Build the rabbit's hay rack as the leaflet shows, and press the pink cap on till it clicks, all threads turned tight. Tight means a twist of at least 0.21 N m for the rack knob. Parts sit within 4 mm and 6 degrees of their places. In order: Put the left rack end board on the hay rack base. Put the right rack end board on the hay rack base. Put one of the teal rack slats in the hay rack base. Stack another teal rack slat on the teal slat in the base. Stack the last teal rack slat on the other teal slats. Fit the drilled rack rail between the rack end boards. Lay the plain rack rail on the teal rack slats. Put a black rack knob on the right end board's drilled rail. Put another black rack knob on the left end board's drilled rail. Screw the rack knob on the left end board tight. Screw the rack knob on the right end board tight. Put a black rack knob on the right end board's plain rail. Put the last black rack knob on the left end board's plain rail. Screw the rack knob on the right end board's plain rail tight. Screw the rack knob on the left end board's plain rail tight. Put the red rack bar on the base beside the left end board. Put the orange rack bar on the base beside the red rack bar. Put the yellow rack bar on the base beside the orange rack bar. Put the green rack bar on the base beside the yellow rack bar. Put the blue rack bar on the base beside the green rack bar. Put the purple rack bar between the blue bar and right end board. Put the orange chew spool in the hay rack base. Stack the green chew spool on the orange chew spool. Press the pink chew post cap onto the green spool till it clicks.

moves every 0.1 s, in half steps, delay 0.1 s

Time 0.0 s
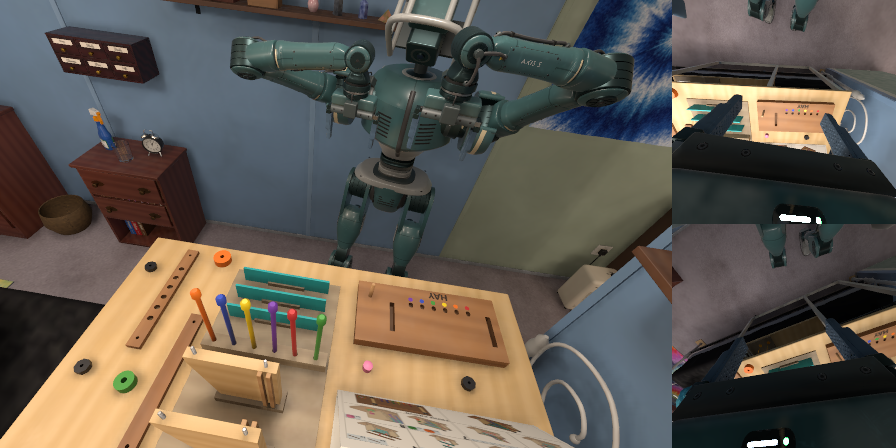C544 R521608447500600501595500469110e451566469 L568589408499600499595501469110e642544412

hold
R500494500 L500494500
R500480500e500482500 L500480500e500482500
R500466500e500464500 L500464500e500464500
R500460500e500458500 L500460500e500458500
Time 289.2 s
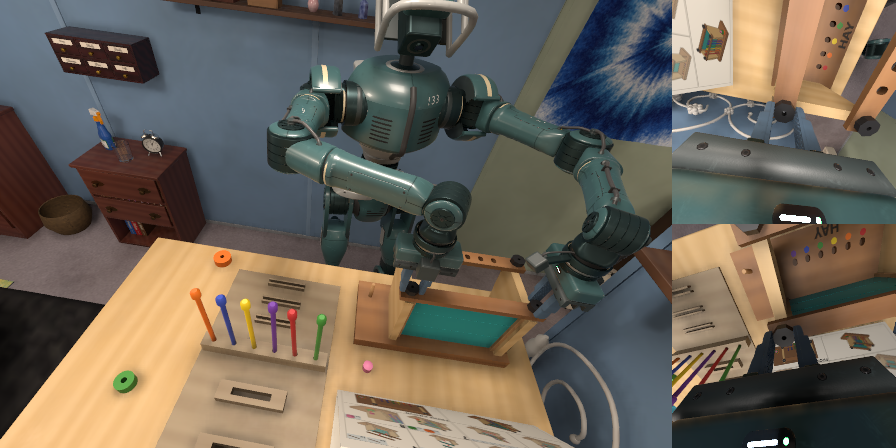C544 R551629339500600500597500475027e487576379 L614628331499600499526501597027e646577399

R500498500500610500500 L499498502498610499500e502498501
R498498499500610500500e502488501 L499498502498610499500
R498498499500610500500 L499498502500610500500
R500498500500610500500 L500498503500610500500
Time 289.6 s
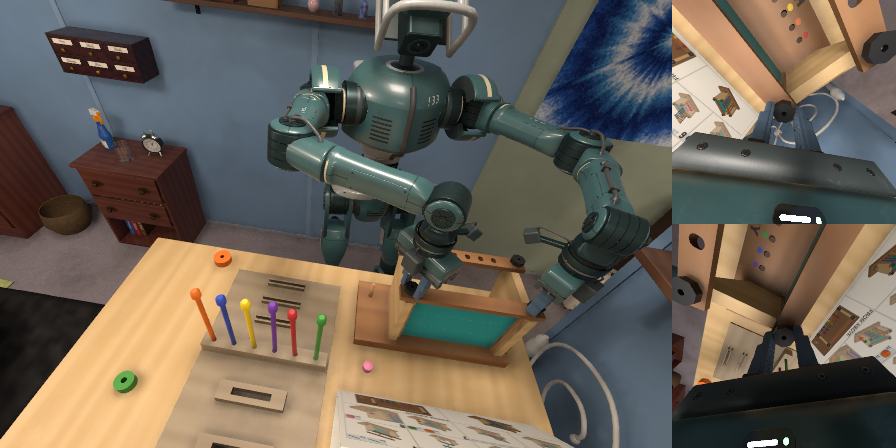C544 R551629340500600500545500411027e487575380 L614628331499600499590501544027e646578399

R500498500502610501500 L500498503500610500500
R500498500503610500500 L500498503500610500500e500494500
R498498499501612498500 L500498503500610500500
R498498499500612500500 L500498503500610500500
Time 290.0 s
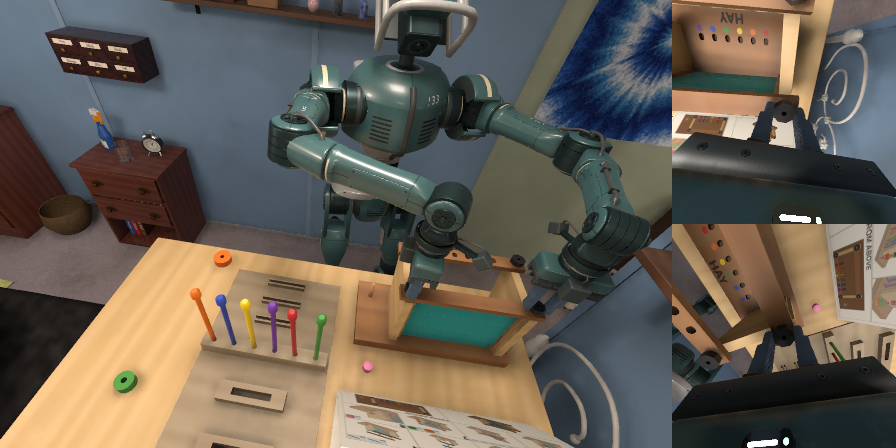C544 R551629340500600501464501407027e488573380 L614628331499600500593500463027e645578399

R498498499500612500500 L502498501499612502500
R498498499501610498500e502488501 L502498501499612502500e503500500
R500498500503610500500 L502498501498610499500
R500498500501612498500 L502498501498610499500
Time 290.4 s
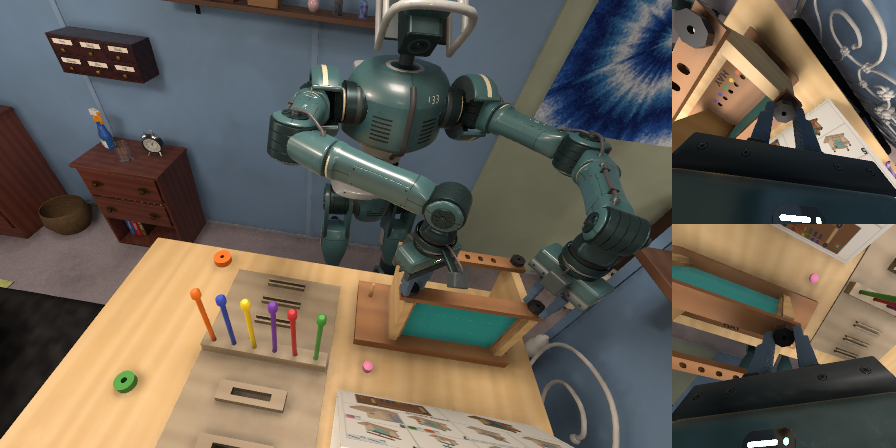C544 R551629340500600501406500465027e488571380 L614628331499600500534500406027e646579399

R500498500500612500500 L502498501498612499500
R500498500500612500500 L502498501498612499500e502496501
R500498500501610498500 L502498501497610500500
R498498499501610498500 L502498501497610500500
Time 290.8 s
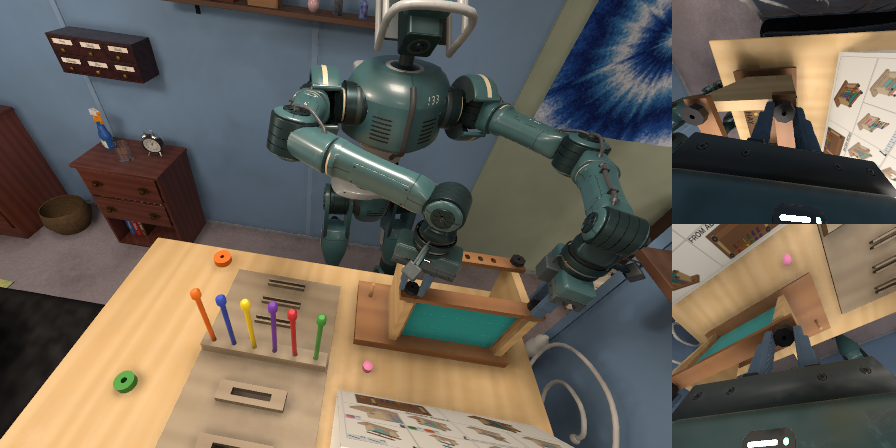C544 R551629340500600501412500548027e488570380 L614628331500600500452500412027e645579399

R498498499500612500500e503484502 L500498500499612502500
R498498499502610501500 L501498498499610502500
R500498500500610500500 L500498500497610500500e503496500
R500498500500598500500 L500498500497598500500
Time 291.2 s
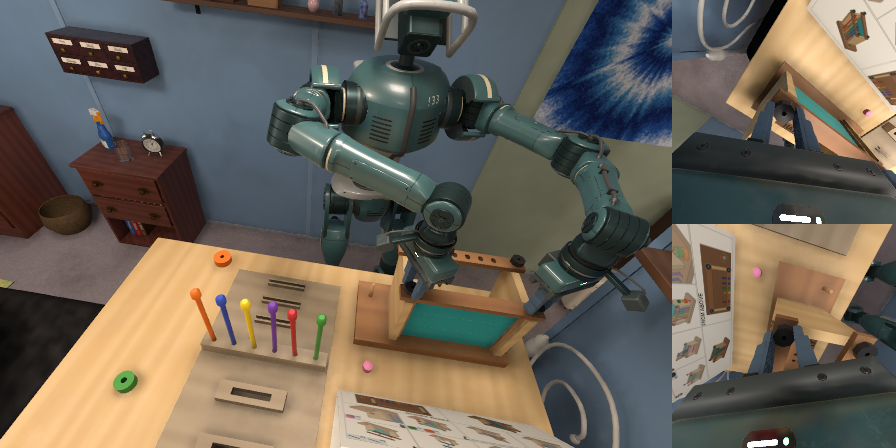C544 R551629340501600501478499597027e488567381 L614628331500600500402500479027e645580399

R500498500501576498500 L500498500499576502500
R500498500500548500500 L500498500499548502500
R500498500502520501500 L500498500499520502500
hold
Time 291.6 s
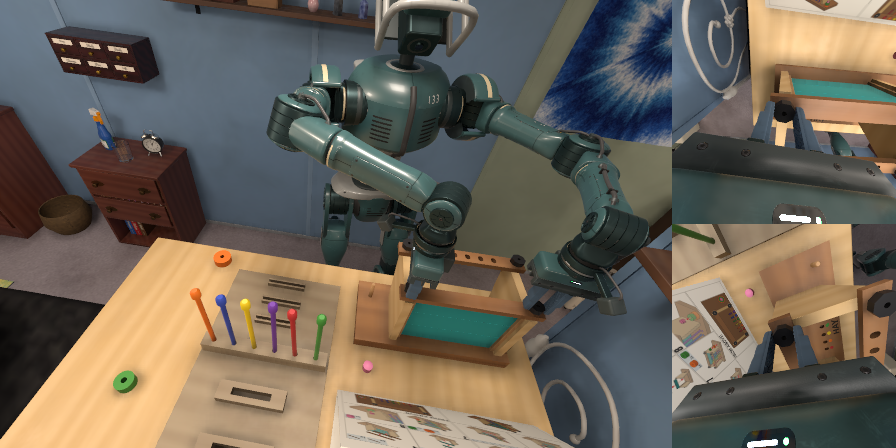C544 R551629340501600500526500596027e489565381 L614628331500600500404500527027e646580399

L500498500500500500500
R500498500500500500500
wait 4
L500496500
hold
hold
R500498500500500500514 L500496500500500500514
hold
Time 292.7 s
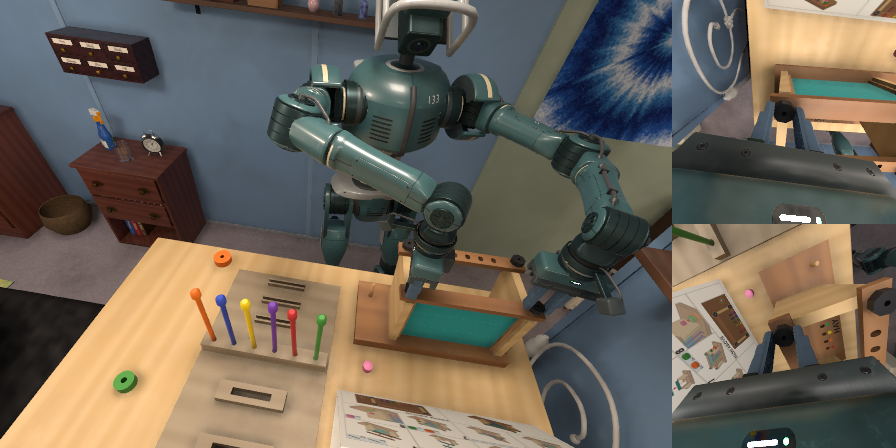C544 R551629340500600500527499596027e489565381 L614628331500600500404500528028e646580399

hold
R499500502
R499500502500488500500 L500502500500488500500
R500500500500466500500 L499500502500464500500
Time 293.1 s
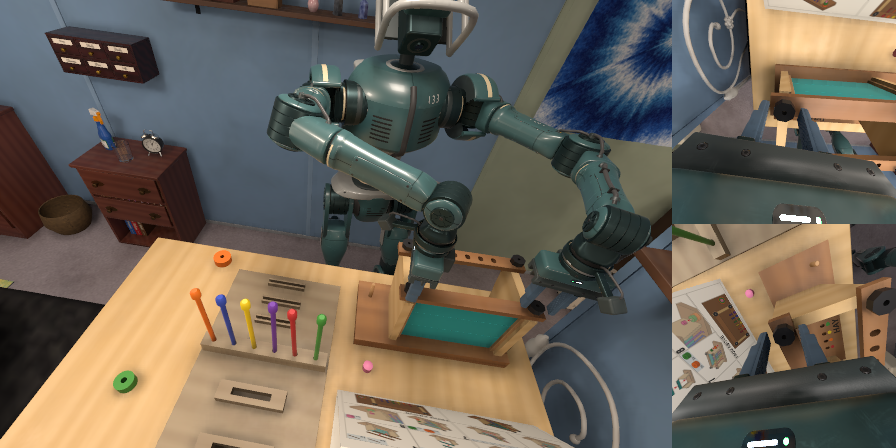C544 R551628340501600500526500597041e489565381 L614627331500600500404500527041e645580399

R500502500500436500500 L500500500500436500500e502494504
R500502500500410500500 L500500500500410500500
R500500500500396500500 L502500501502396501500
R500498500500390500500 L500500500502390501500
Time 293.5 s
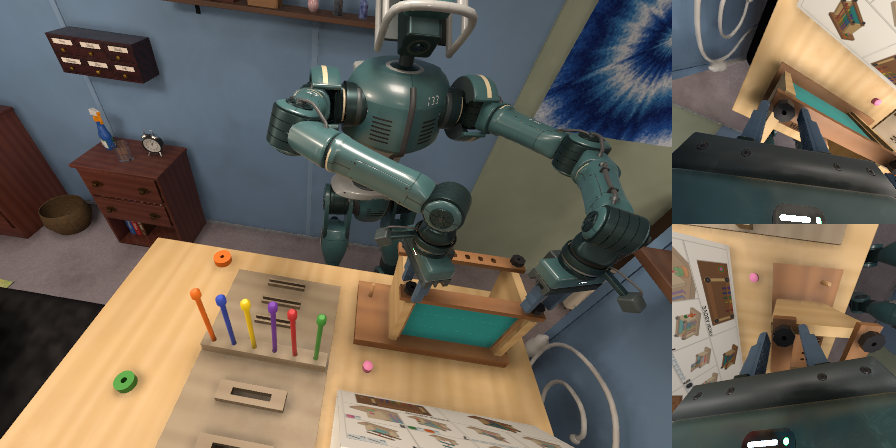C544 R551629340501600501482499598041e488567381 L614627331500600499402500482041e646579399

R499500502500390500500 L500500500500390500500e502496501
R500500500500390500500 L500500500500390500500
R500500500497390500500 L500500500500390500500
R500502500498390499500 L500500500502390501500e498496499
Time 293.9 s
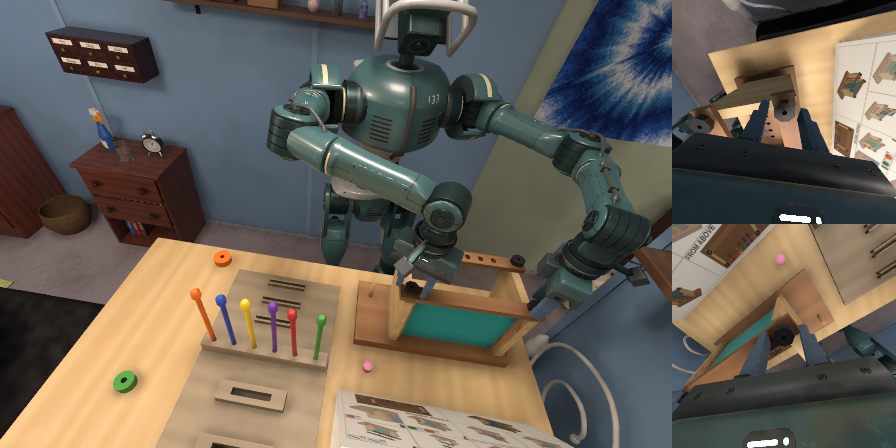C544 R551628340500600501409500542041e488569380 L614627331499600499457499410041e646579399

R500500500500390500500 L500500500502390501500
R500500500500390500500 L500498500500390500500
R500500500500388500500 L500500500500388500500
R500500500498390499500 L500500500502390501500e498496499
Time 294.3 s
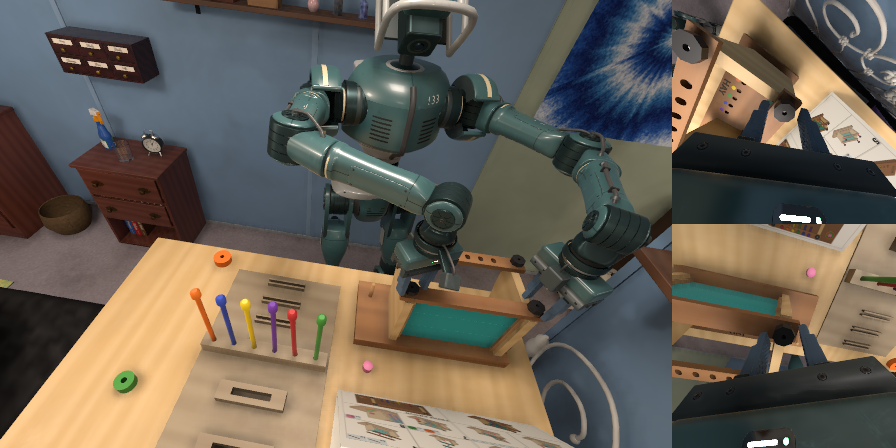C544 R551629340500600502408501460041e488572380 L614627331499600499539499408041e646579399

R500500500498390499500 L500500500502390501500
R500500500500390500500e499500502 L500498500500390500500
R500500500499390502500 L500500500500390500500
R500500500498390499500 L502500501502390501500e500494500
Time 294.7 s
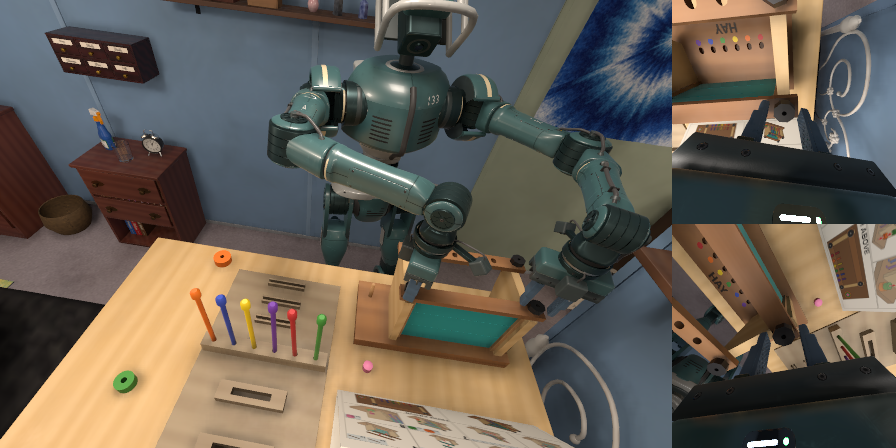C544 R550629340500600501468501405041e488573380 L614627331499600499595500468041e646579399

R500500500498388499500 L500502500502388501500
R498500499500390500500 L500500500500390500500
R500500500500390500500 L500500500502390501500
R502500501500390500500 L500500500502390501500e497494498
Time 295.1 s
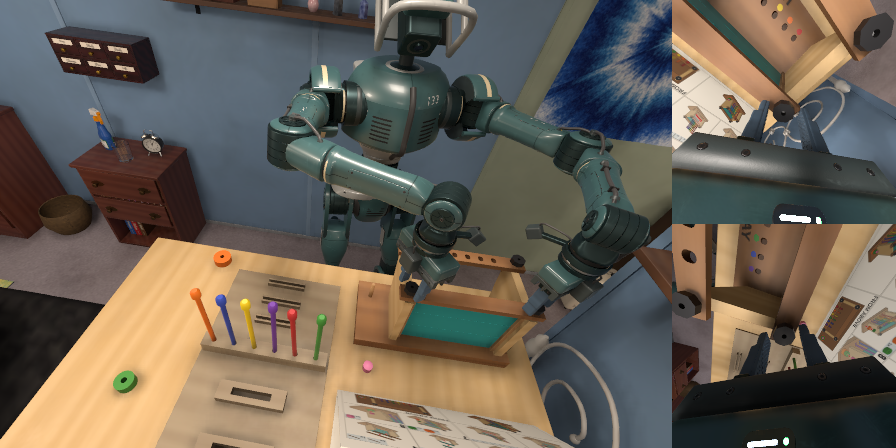C544 R550629339500600501551501414041e487574380 L614627331500600499587501550041e646578399

R500500500499390502500 L500500500500390500500
R500500500498392499500 L500500500500392500500
R500500500500388500500 L500500500502390501500
R500500500500390500500 L500500500502390501500e498494499
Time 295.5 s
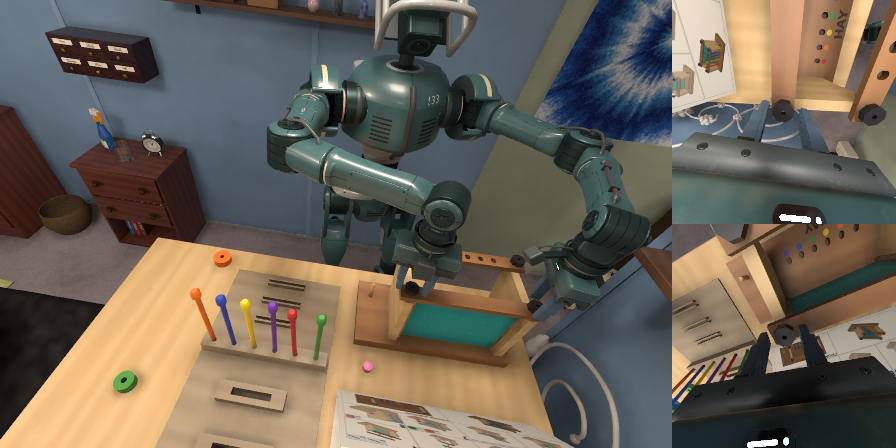C544 R551628340501600500598499480041e487576379 L614627331499600499521501598041e646578399

R500500500500402500500 L500500500500400500500
R500500500500424500500 L500500500500424500500
R500500500500452500500 L500500500500452500500
R501500498498480499500
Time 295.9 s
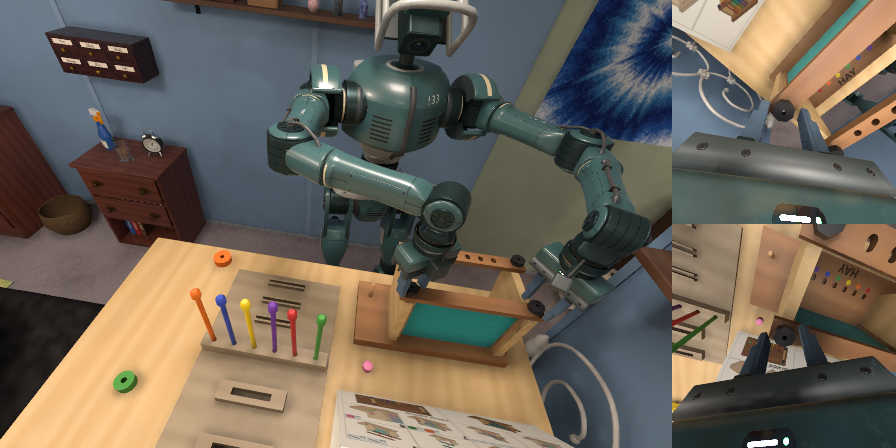C544 R551629340500600501589499545041e487577379 L614627331499600499456500590041e646577399

R500500500 L499500502500496500500
R500500500500500500500
R500500500
hold
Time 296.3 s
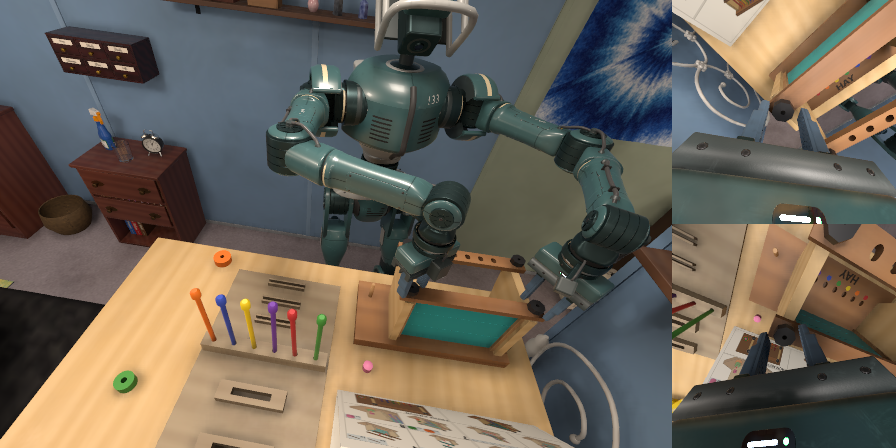C544 R551629339501600500587499549041e487577379 L614627331499600499451500587041e646577399

hold
hold
L501502498
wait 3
R500500500500500500460 L499500502500500500460
